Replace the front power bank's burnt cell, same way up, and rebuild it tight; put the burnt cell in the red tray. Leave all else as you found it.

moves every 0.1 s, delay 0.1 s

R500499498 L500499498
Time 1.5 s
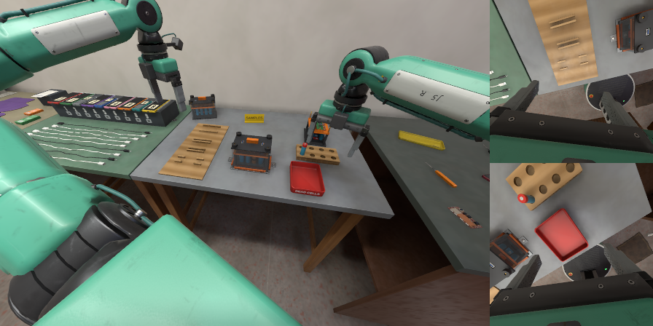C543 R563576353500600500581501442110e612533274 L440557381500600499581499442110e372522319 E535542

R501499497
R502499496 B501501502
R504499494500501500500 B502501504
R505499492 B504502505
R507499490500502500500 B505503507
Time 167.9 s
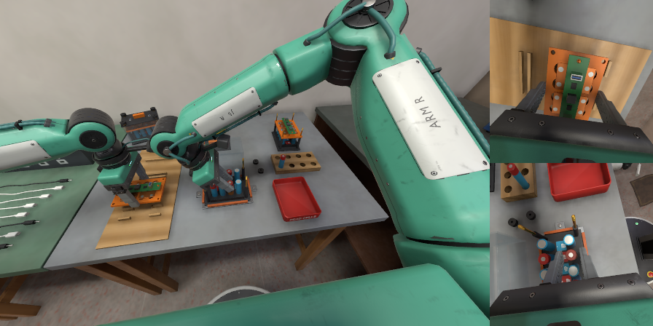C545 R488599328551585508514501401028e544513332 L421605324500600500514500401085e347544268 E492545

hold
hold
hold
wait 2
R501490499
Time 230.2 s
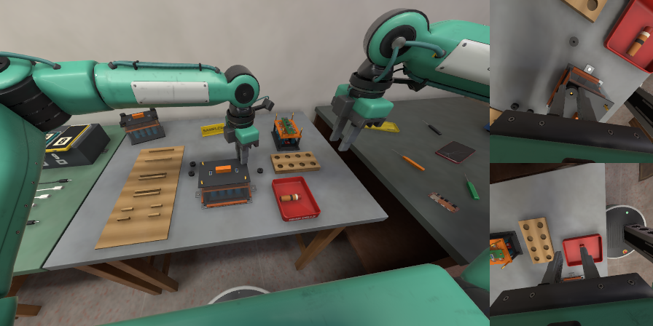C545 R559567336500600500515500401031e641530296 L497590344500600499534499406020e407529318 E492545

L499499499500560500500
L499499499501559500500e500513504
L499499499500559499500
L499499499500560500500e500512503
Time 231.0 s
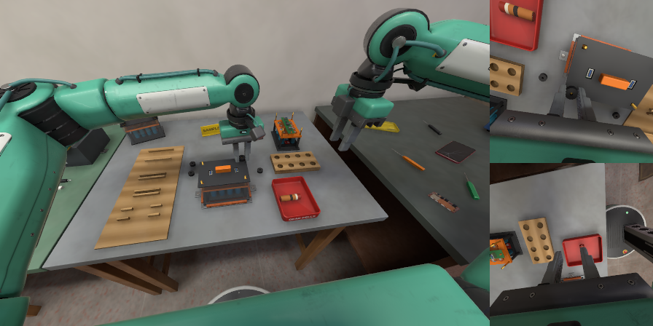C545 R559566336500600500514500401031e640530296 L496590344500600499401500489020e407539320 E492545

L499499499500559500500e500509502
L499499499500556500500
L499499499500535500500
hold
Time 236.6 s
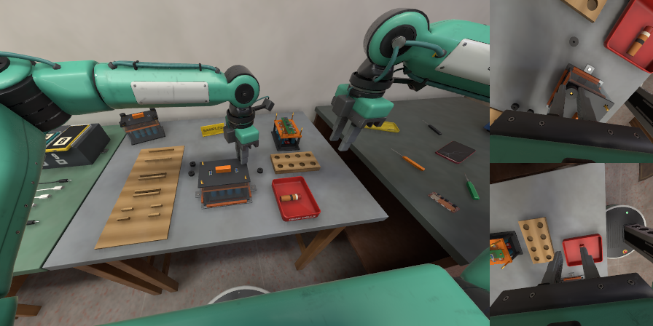C545 R559566336500600500515500401031e641530296 L497590344500600499534499406020e407528317 E492545

L499499499500560500500
L499499499500560500500e500513504
L499499499500560500500
L499499499500559500500e500512503
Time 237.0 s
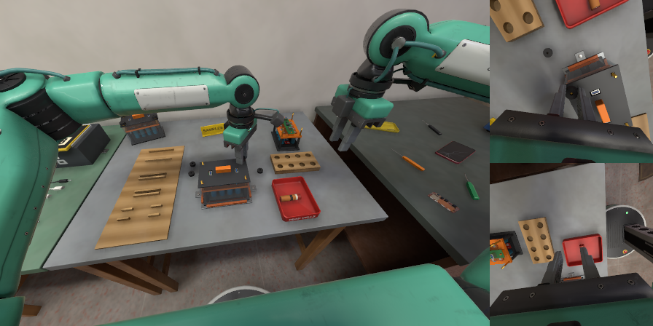C545 R559567336500600500515500401031e641530296 L496591344500600499448499415020e407534319 E492545

L499499499500560500500
L499499499500559500500e501512503
L499499499500561500500
L499499499501561500500e500509502
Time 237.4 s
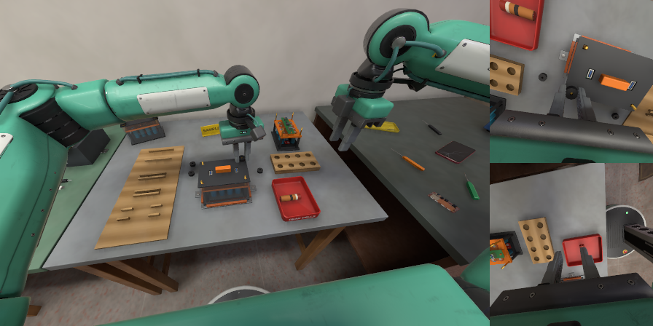C545 R559567336500600500515500401031e640530296 L496590344500600499401500487020e407539320 E492545

L499499499501561500500
L499499499500561500500e501509502
L499499499500549500500
L498499499500525500500
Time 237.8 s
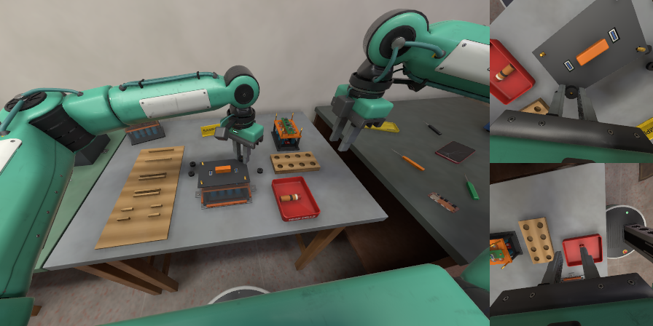C545 R559567336500600500515500401031e640530296 L497591344500600499426500568022e407543321 E492545

hold
hold
L498499499500515500500
L498499499500527500500
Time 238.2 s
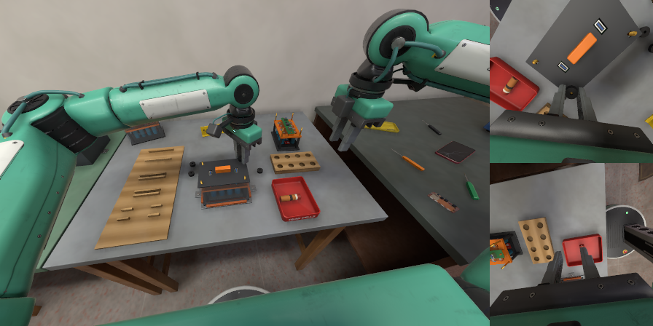C545 R559567336500600500515500401031e640530296 L497591344500600499437501578021e407544321 E492545

L498499499501520500500e500500500
hold
hold
L499499499500501500514
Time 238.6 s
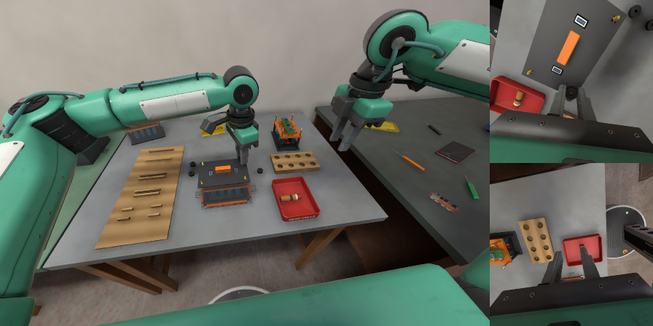C545 R559567336500600500515500401031e640530296 L496591344500600500457500590019e406545321 E492545

hold
hold
hold
L499498499500499500500
L499492499500494500500
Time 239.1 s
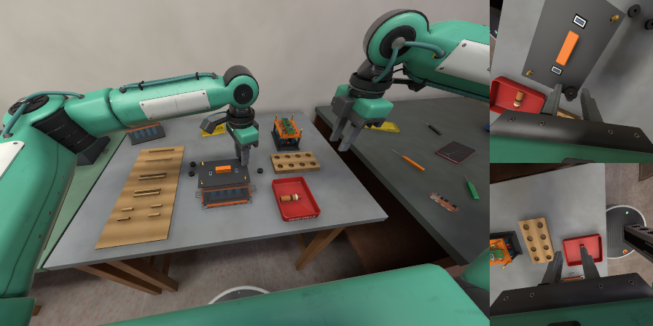C545 R559567336500600500515500401031e641530296 L497590344500600500457501590034e407545321 E492545

L498486499500488500500
L491484499500481500500
L481486501500475500500
L468491503500469500500e474493489
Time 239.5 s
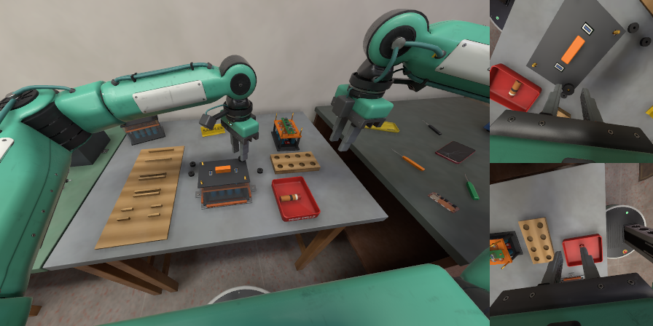C545 R559567336500600500515500401031e640530296 L494585345500600499438501579034e405542321 E492545

L457496505500464500500e466494485
L451498506500460500500e462497482
L449498506500459500500e462498480
L448498506500458500500
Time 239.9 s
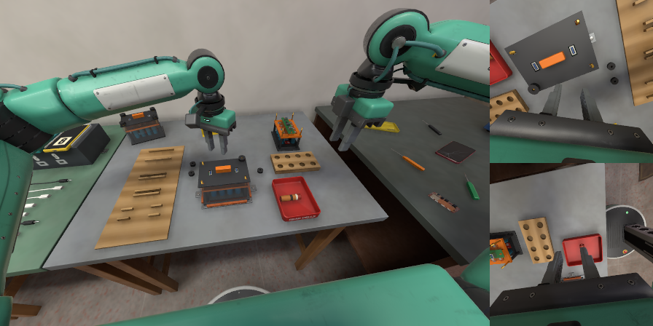C545 R559566336500600500515500401031e641530296 L476583347500600500406501534034e392540314 E492545

L450498506500458500500
L455505505500458500500
L462513505500457500500e476505483
L475527503499457500500e484507489
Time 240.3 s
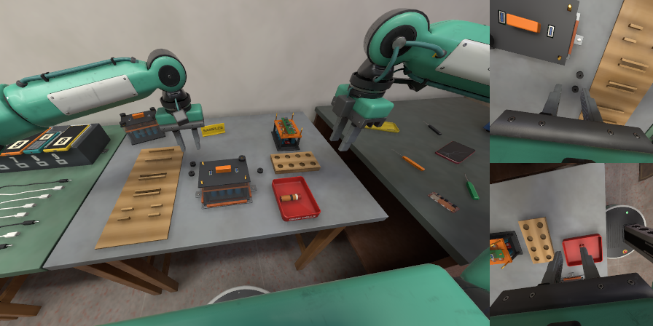C545 R559566336500600500515500401031e641530296 L455585350501600500404501471034e376540305 E492545

L487538501500458500500e492513496
L495543499500461501500e496516500
L499540499500465500500
L500530499500475500500
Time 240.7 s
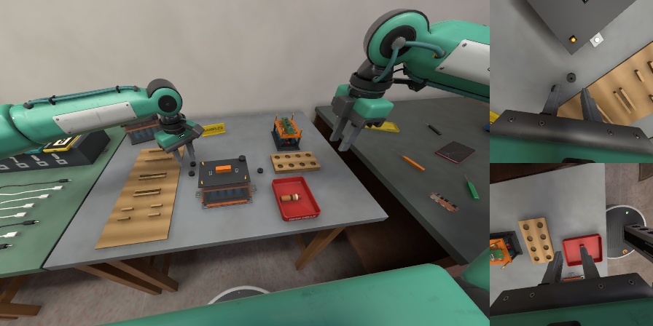C545 R559567336500600500515500401031e641530296 L450602351500600499438499421034e371545301 E492545

L499518499500484500500
L500508499
L500502499500498500500
hold
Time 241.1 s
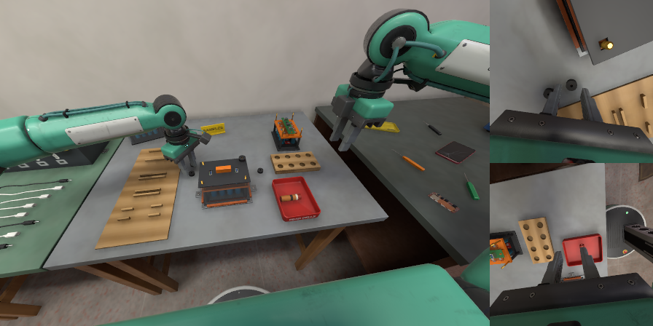C545 R559567336500600500515500401031e641530296 L450609351500600499456500410034e371549302 E492545

hold
L500506498
L500513498
L500516499
L500514499
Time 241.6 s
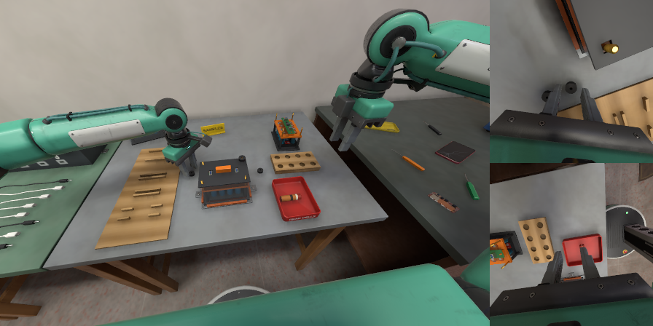C545 R559567336500600500515500401031e641530296 L450612351500600499456499410034e371551302 E492545

L500508499
hold
hold
L499499499501500500466
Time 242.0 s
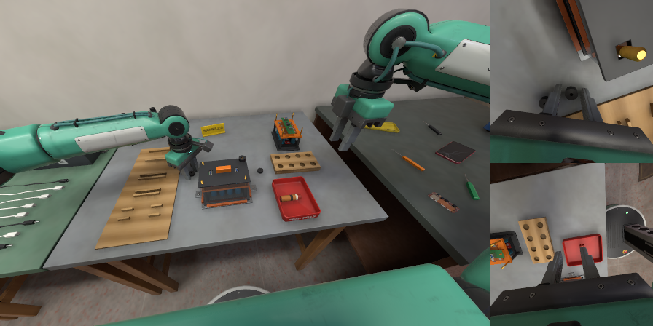C545 R559567336500600500515500401031e641530296 L450616351500600499456499410034e371553303 E492545

hold
hold
hold
hold
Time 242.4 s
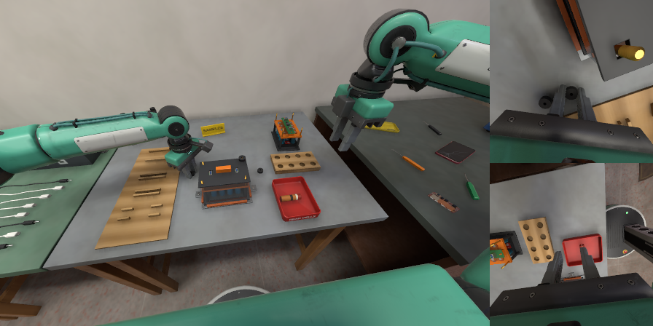C545 R559567336500600500515500401031e641530296 L450616351500600500456500410019e371553302 E492545

hold
L500493499500492500500e502493501
L500487499500482500500
L500478499500469500500
L499471498500459499500
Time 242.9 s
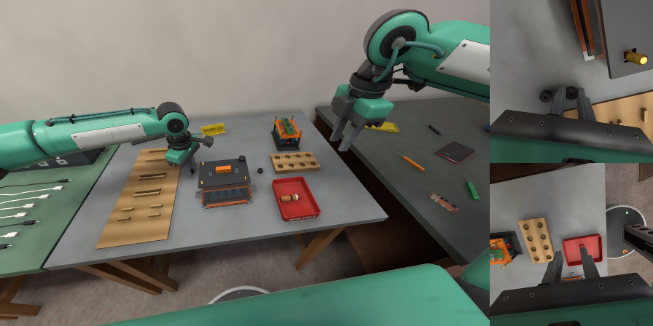C545 R559567336500600500515500401031e641530296 L450612351500600500474500404019e371551302 E492545

L499466499500453499500e502480498
L500466498499451500500
L501465498499450500500
L501467497500449500500
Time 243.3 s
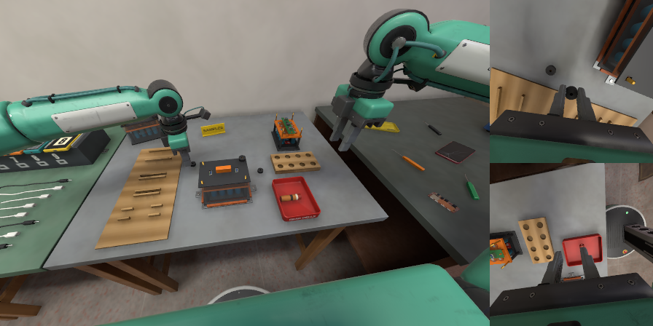C545 R559567336500600500515500401031e641530296 L451598351500600499543499410019e371543301 E492545

L503471493500449500500e503480497
L507476487500449500500e503478496
L512483480500449500500e504481497
L516489475500449500500e505483498
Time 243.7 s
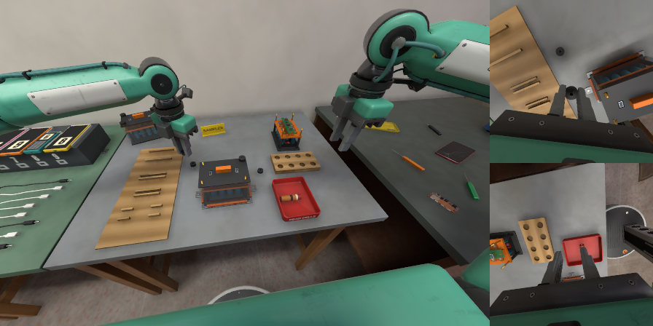C545 R559567336500600500515500401031e641530296 L453586347500600500594500465019e373534300 E492545

L518492472500449499500e506483498
L518493471500450499500e506482497
L518493470500449499500e508480497
L519494470499449499500e510480498
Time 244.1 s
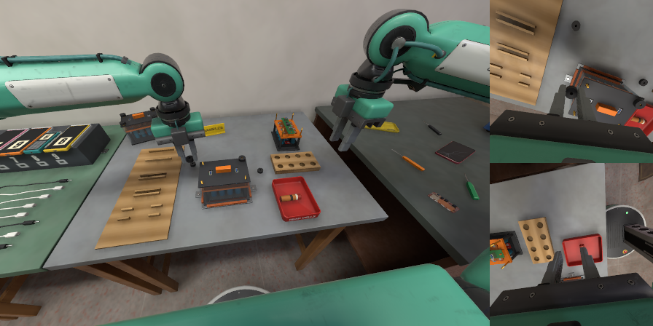C545 R559567336500600500515500401031e641530296 L461583335500600500592500540019e375526298 E492545

L518494472499451499500e511480498
L516494474500455500500e511479497
L512495480500466500500e509483497
L507496487500478500500
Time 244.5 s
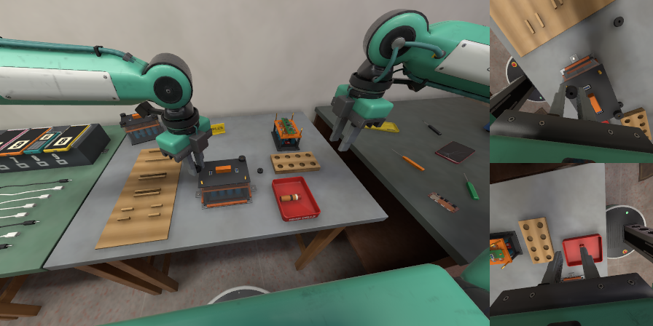C545 R559567336500600500515500401031e641530296 L468581324500600500545501589019e379516297 E492545

L502498493500489499500
L500499497500497499500
hold
hold
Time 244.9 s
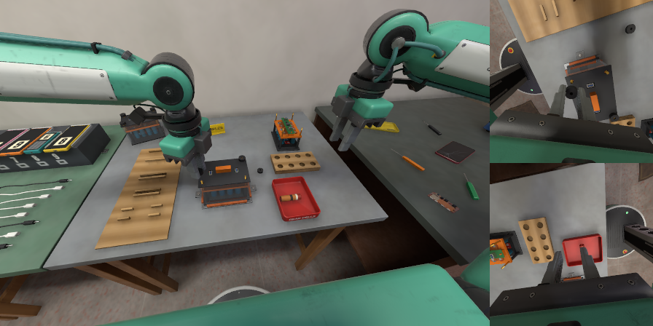C545 R559567336500600500515500401031e641530296 L470580322501600499532500595019e381513296 E492545

L499508500
L499517500
L499517499
L499513499
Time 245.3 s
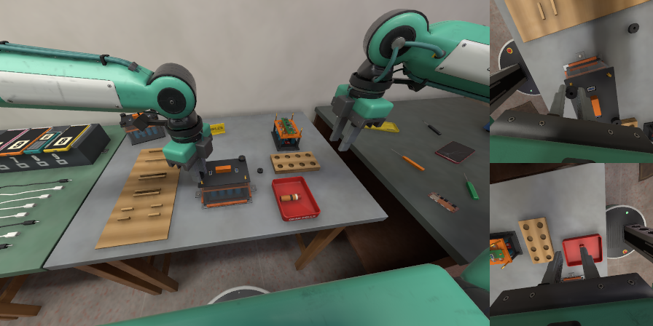C545 R559567336500600500515500401031e641530296 L470584322500600499532501595019e381515297 E492545

L499510499
L499509498500504500500
L499506499500525501500
L499501499500547501500e499513506
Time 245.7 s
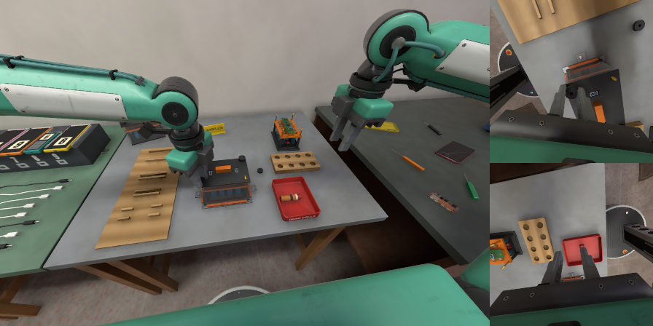C545 R559567336500600500515500401031e641530296 L469589322500600499538501592019e381517299 E492545

L499501499500558500500
L499501499500560500500
L499501499500560500500e498517507
L499501499500559500500
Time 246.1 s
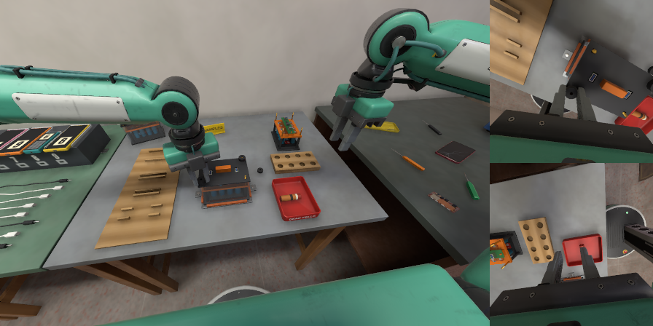C545 R559566336500600500515500401031e641530296 L470589322500600499595500532019e379524301 E492545

L499501499501560500500
L499501500501560500500e499516505
L499501500500561501500
L499501500501560501500
